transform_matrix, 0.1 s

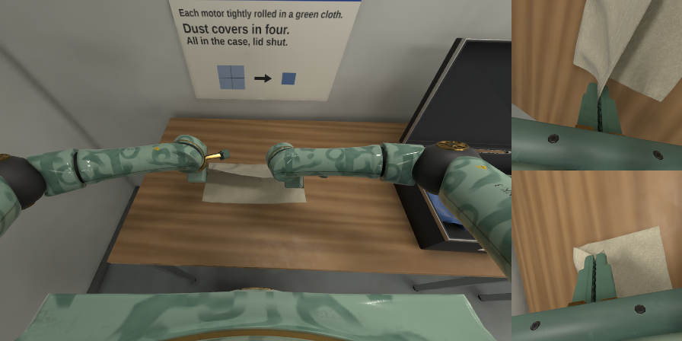R 488 -146 97, 42 -38 -82, -89 -1 -45, 2. L 510 177 89, 44 6 -89, -90 -1 -44, 2. Base. Head 0 54. Camera 119 0 628, 58 0 -81, 0 -100 0
right matrix: -0.168 -0.891 0.423 0.488 -0.924 -0.007 -0.382 -0.146 0.344 -0.455 -0.822 0.097; gripper: 0.002
left matrix: 0.039 -0.896 0.443 0.510 -0.998 -0.015 0.058 0.177 -0.046 -0.444 -0.895 0.089; gripper: 0.002
base: 0.000 0.000 0.000
head: 0.002 0.949

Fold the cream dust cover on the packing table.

right matrix: -0.191 -0.857 0.479 0.469 -0.924 -0.007 -0.382 -0.146 0.331 -0.515 -0.790 0.084; gripper: 0.000
left matrix: 0.042 -0.858 0.511 0.493 -0.998 -0.014 0.058 0.177 -0.042 -0.513 -0.858 0.078; gripper: 0.000
